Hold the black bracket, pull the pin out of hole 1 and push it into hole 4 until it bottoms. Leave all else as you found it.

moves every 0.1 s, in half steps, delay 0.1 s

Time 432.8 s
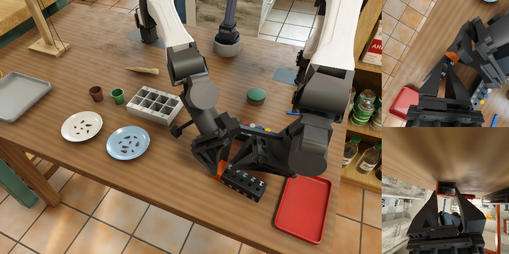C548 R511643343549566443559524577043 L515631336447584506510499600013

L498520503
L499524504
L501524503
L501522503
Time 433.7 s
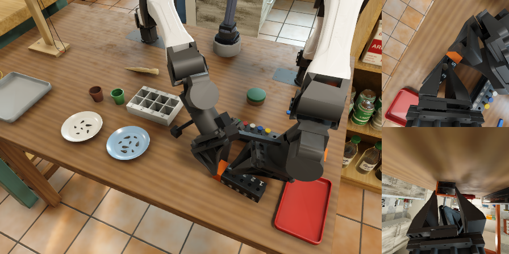C548 R511643343549566443559524577043 L515635336447584505510500600013

L501524498
L500526500502500501500
L502532501
L503538502
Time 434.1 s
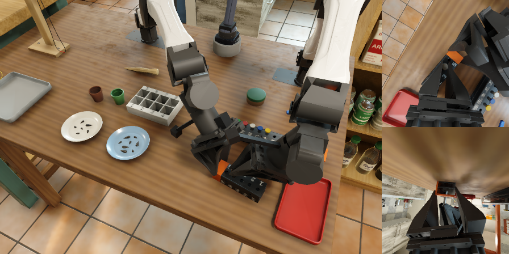C548 R511643343549566443559524577043 L515637336446584506509499600013

L503534502
hold
hold
L503512499
R503508502502498501521 L502504497501498496515
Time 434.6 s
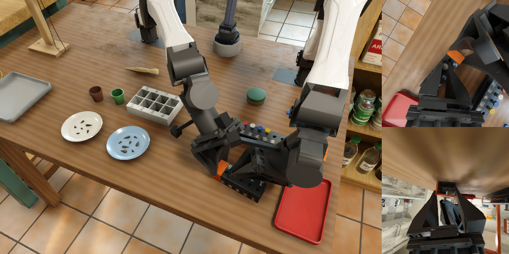C548 R511643343549566442559523577043 L515639336445583506509499600013

L503504495
hold
hold
R503502502 L501500496
R499488509 L503484495
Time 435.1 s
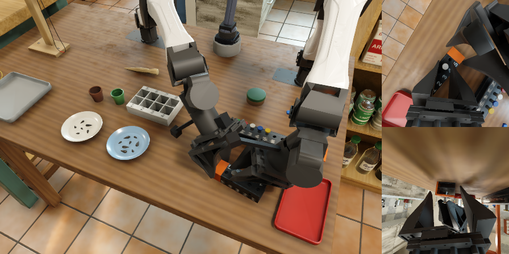C548 R511643343549566443559523577064 L515639336445584506509498600028

R493470517 L511462495
R490442529 L518434498
R484414535 L529408495
R481402533 L539400492
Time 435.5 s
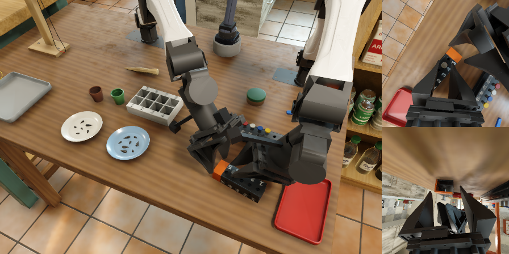C548 R509640345548567444559523578064 L516633336446584507509497600028

R478404526 L539408492
R480426520 L534428496
R483450515 L524450499
R491472511 L514470500
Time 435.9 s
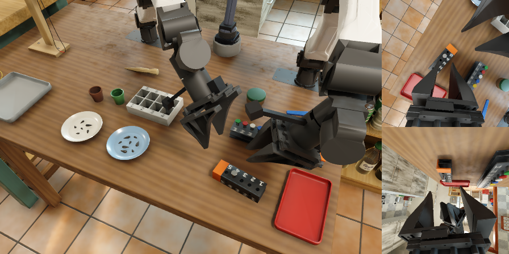C548 R506623351549566443559523578064 L523617335446584506508498600028

hold
hold
hold
hold
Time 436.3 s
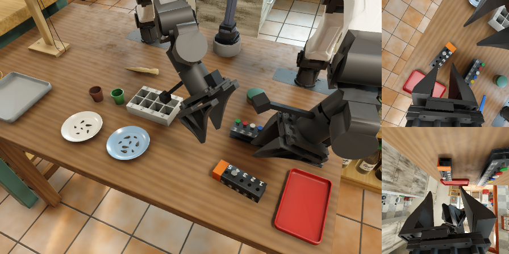C548 R505622352549567444559522578064 L525615335447584506508498600028

hold
hold
hold
hold
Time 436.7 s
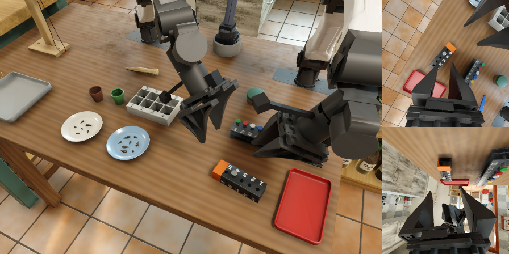C548 R505622352549567444559522578064 L525615335447584506508498600028

hold
hold
hold
hold
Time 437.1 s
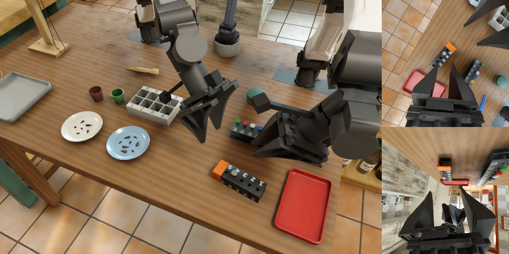C548 R505622352549567444559522578064 L525615335447584506508498600028

done
